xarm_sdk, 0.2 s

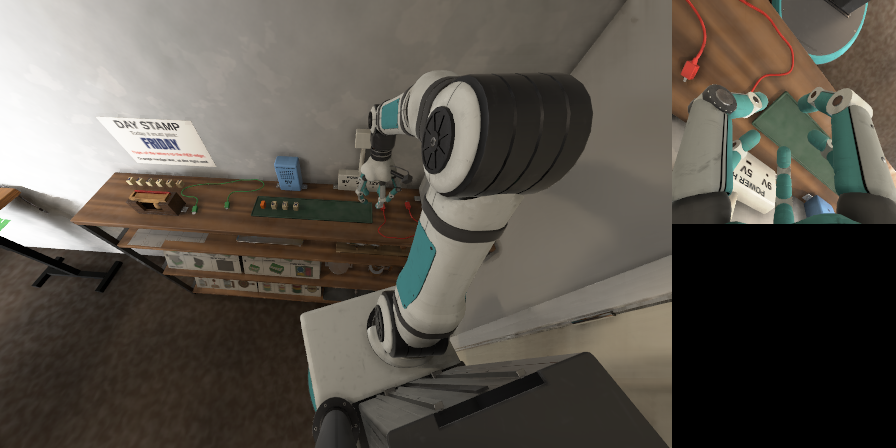R 455 -100 122, -16 1 -99, 45 89 -6, 61, tips 0 -41 147, 36 -12 146, 22 30 146, -22 30 146, -36 -12 146. Base. Camera 11 166 683, 55 -16 -82, -28 -96 0
arm.set_servo_cartesian([455.2, -99.9, 122.1, -176.6, -8.4, 153.0])
arm.set_gripper_position(329)
arm.move_thumb(0.0, -41.4, 146.7)
arm.move_index(35.8, -11.7, 146.2)
arm.move_middle(22.1, 29.9, 146.2)
arm.move_ring(-22.1, 29.9, 146.2)
arm.move_little(-35.8, -11.7, 146.2)
base.move(0.0, 0.0, 0.0)

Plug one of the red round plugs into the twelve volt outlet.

arm.set_servo_cartesian([462.7, -133.6, 103.5, -175.9, -9.3, 150.9])
arm.set_gripper_position(344)
arm.move_thumb(0.0, -40.9, 147.2)
arm.move_index(38.2, -12.6, 146.9)
arm.move_middle(23.4, 31.9, 146.9)
arm.move_ring(-23.4, 31.9, 146.9)
arm.move_little(-38.2, -12.6, 146.9)
